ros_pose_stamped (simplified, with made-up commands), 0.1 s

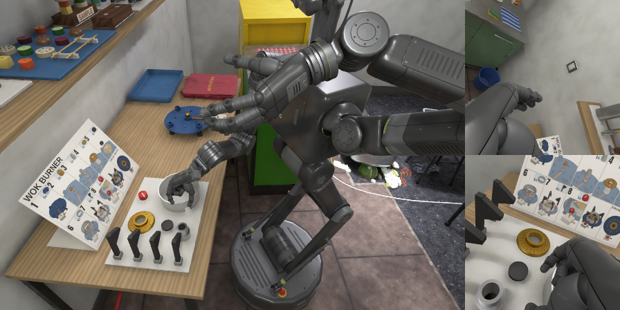R 445 -38 117, 18 25 -95, 81 -58 0, 30, tips 15 16 124, 15 78 126, 6 43 74, -10 40 66, -22 39 60. L 379 219 684, 68 -72 -16, -63 -68 37, 96, tips 15 12 123, 21 -106 124, 4 -106 125, -13 -107 122, -28 -104 102. Base. Camera 527 593 901, -30 -67 -68, -91 42 -1
right_pose: {position: {x: 0.4448, y: -0.0381, z: 0.1174}, orientation: {x: -0.879, y: -0.452, z: -0.136, w: 0.070}}
right_gripper: {position: 0.0300}
right_thumb: {thumb_x: 0.0151, thumb_y: 0.0157, thumb_z: 0.1242}
right_index: {index_x: 0.0149, index_y: 0.0780, index_z: 0.1256}
right_middle: {middle_x: 0.0060, middle_y: 0.0433, middle_z: 0.0738}
right_ring: {ring_x: -0.0099, ring_y: 0.0398, ring_z: 0.0661}
right_little: {little_x: -0.0217, little_y: 0.0388, little_z: 0.0595}
left_pose: {position: {x: 0.3788, y: 0.2191, z: 0.6838}, orientation: {x: 0.744, y: -0.164, z: 0.535, w: 0.364}}
left_gripper: {position: 0.0960}
left_thumb: {thumb_x: 0.0150, thumb_y: 0.0120, thumb_z: 0.1231}
left_index: {index_x: 0.0211, index_y: -0.1056, index_z: 0.1242}
left_middle: {middle_x: 0.0039, middle_y: -0.1062, middle_z: 0.1253}
left_ring: {ring_x: -0.0126, ring_y: -0.1069, ring_z: 0.1215}
left_little: {little_x: -0.0281, little_y: -0.1044, little_z: 0.1022}
base: {forward: 0.0000, left: 0.0000, turn_left: 0.000}

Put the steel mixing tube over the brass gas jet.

right_pose: {position: {x: 0.4619, y: 0.0066, z: 0.1159}, orientation: {x: -0.861, y: -0.479, z: -0.147, w: 0.085}}
right_gripper: {position: 0.0299}
right_thumb: {thumb_x: 0.0152, thumb_y: 0.0161, thumb_z: 0.1241}
right_index: {index_x: 0.0149, index_y: 0.0776, index_z: 0.1256}
right_middle: {middle_x: 0.0060, middle_y: 0.0432, middle_z: 0.0737}
right_ring: {ring_x: -0.0100, ring_y: 0.0398, ring_z: 0.0661}
right_little: {little_x: -0.0214, little_y: 0.0387, little_z: 0.0596}
left_pose: {position: {x: 0.3793, y: 0.2184, z: 0.6836}, orientation: {x: 0.745, y: -0.164, z: 0.535, w: 0.364}}
base: {forward: 0.0002, left: 0.0000, turn_left: 0.000}
